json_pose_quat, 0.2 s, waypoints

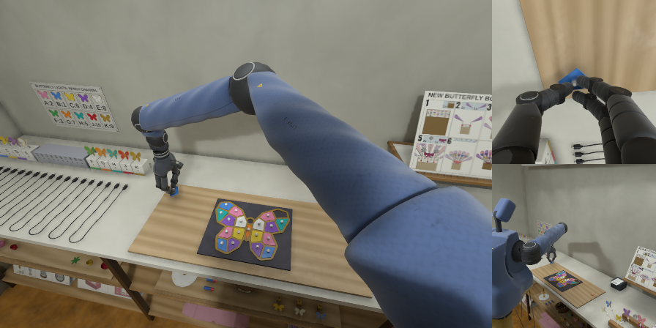R 928 83 76, 1 0 -100, -79 61 -1, 1, tips 0 -13 176, 15 13 178, -15 7 177. Head -17 38. Camera 142 -26 783, 75 -23 -62, -29 -96 0
{"arm": {"position": [0.928, 0.083, 0.076], "rotation": [0.002, -0.440, 0.898, -0.003], "gripper": 0.001, "thumb": [0.000, -0.013, 0.176], "index": [0.015, 0.013, 0.178], "middle": [-0.015, 0.007, 0.177]}, "head": [-0.298, 0.668]}

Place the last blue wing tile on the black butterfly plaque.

{"arm": {"position": [0.882, 0.002, 0.076], "rotation": [0.000, -0.279, 0.960, 0.001], "gripper": 0.000, "thumb": [0.000, -0.011, 0.176], "index": [0.015, 0.010, 0.177]}, "head": [-0.285, 0.668]}
